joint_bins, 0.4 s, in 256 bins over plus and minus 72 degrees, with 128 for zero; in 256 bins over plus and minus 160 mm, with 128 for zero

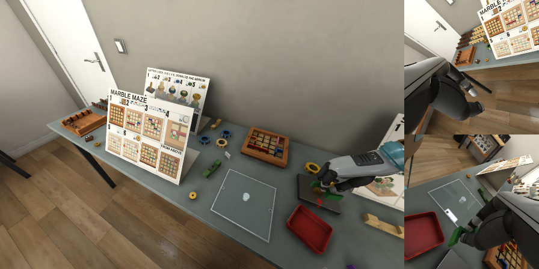R joints 103 121 -90 131 119 -69 -53, 274 -398 145, -1 -1 -100, 52 85 -1, 0, tips 15 38 124, 16 55 126, 6 43 68. L joints 29 81 31 122 90 -105 28, 381 423 328, 0 0 -100, -100 0 0, 6, tips 15 -31 124, 16 -62 125, 6 -44 74. Torso joints 239. Base. Head -14 41. Camera 178 -21 501, 73 -18 -66, -24 -97 0

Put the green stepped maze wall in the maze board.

121 97 133 134 105 148 176 0 128 128 128 128 128 128 128 128 128 128 128 128 128 128 128 128 18 128 128 128 128 128 128 128 128 128 128 128 128 128 128 128
